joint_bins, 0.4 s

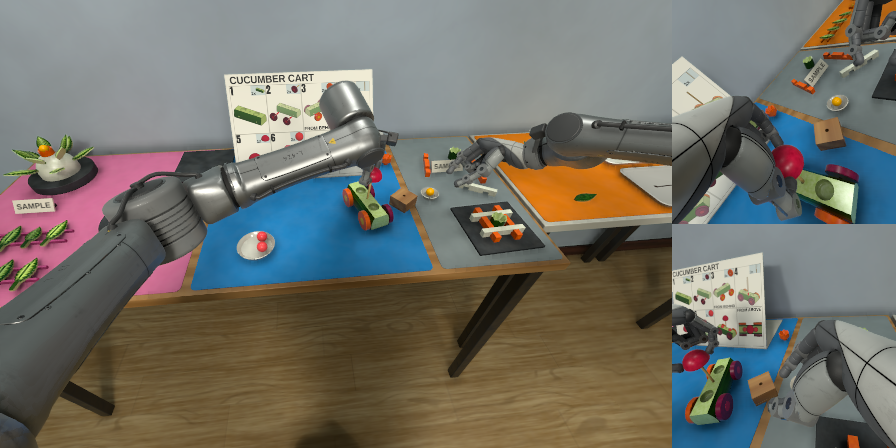R joints 71 83 -82 98 128 -21 20, 693 -345 137, 0 71 -71, 100 0 0, 17, tips 15 28 134, 17 74 135, 7 47 81, -11 44 71. L joints 74 14 -60 79 47 -69 48, 726 -154 126, -2 -7 -100, -87 49 -2, 26, tips 15 -21 122, 17 -78 124, 7 -47 74, -11 -45 66. Torso joints 676. Base. Camera 138 -11 556, 71 -6 -71, -9 -100 0

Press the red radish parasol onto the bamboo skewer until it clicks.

128 128 128 128 128 128 128 41 128 128 128 128 128 128 128 128 128 128 128 128 128 129 128 128 128 128 127 27 128 128 128 128 128 128 128 128 128 128 128 128 128 128 128 128
